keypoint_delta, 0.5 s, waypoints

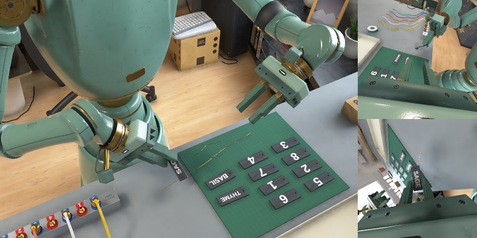R -26 679 503, 77 64 5, -64 76 10, 24. L 149 597 567, -72 52 -45, -53 -1 85, 30. Camera 744, 0 74 68, 100 0 0

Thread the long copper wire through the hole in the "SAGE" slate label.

R497507499479525507509487488 L499499499501503501501503501
